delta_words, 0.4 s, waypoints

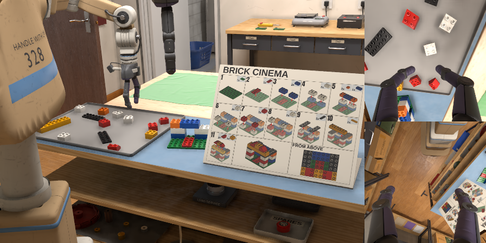R -33 184 825, 0 100 0, -6 0 100, 126, tips 0 -74 146, 0 74 147. L -205 506 1547, 0 100 -1, 28 1 96, 43, tips 0 30 146, 0 -30 147. Base. Camera 594, -2 36 93, 100 5 0

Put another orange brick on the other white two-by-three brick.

R right 0 tipaway 0 L left 108 down 17 away 102 tipaway 1 cw 4 open 1t500500500i500500500 B500500500
